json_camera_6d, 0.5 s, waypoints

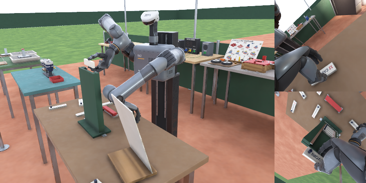R -249 -152 1143, -82 22 -53, 3 94 35, 27, tips 16 24 123, 25 67 124, 6 67 124, -14 43 57. L -30 169 1191, 3 94 35, -83 22 -51, 44, tips 16 -16 124, 26 -77 125, 6 -77 125, -13 -40 67. Base. Camera 612, -3 -94 -34
{"right": {"position": [-0.249, -0.152, 1.143], "rotation": [-0.573, -0.271, 0.773, 0.025, 0.937, 0.348], "gripper": 0.027, "thumb": [0.016, 0.024, 0.123], "index": [0.025, 0.067, 0.124], "middle": [0.006, 0.067, 0.124], "ring": [-0.014, 0.043, 0.057]}, "left": {"position": [-0.030, 0.169, 1.191], "rotation": [0.555, 0.273, -0.786, -0.831, 0.221, -0.510], "gripper": 0.044, "thumb": [0.016, -0.016, 0.124], "index": [0.026, -0.077, 0.125], "middle": [0.006, -0.077, 0.125], "ring": [-0.013, -0.040, 0.067]}, "base": [0.000, 0.000, 0.000]}

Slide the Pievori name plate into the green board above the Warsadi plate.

{"right": {"position": [-0.252, -0.134, 1.142], "rotation": [-0.580, -0.258, 0.773, 0.023, 0.943, 0.332], "gripper": 0.012, "thumb": [0.017, 0.037, 0.120], "index": [0.024, 0.060, 0.123], "middle": [0.006, 0.061, 0.122], "ring": [-0.013, 0.042, 0.057]}, "left": {"position": [-0.030, 0.170, 1.191], "rotation": [0.555, 0.273, -0.786, -0.831, 0.221, -0.510], "gripper": 0.044, "thumb": [0.017, -0.017, 0.124], "index": [0.026, -0.077, 0.124], "middle": [0.006, -0.077, 0.125], "ring": [-0.013, -0.040, 0.067]}, "base": [0.000, 0.000, 0.000]}
